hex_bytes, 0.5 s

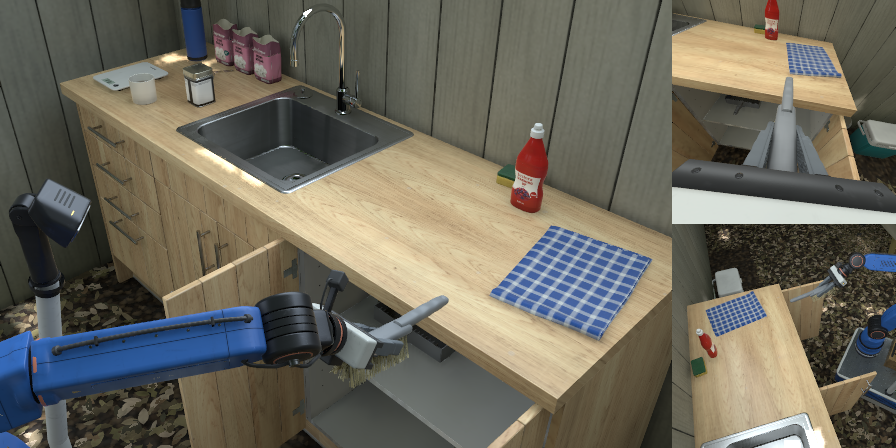R 77 824 874, 56 62 56, 71 -1 -70, 36. Camera 1824, -1 55 83, 100 1 0

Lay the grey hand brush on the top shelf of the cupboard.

314856AA27DB7E682AFFF
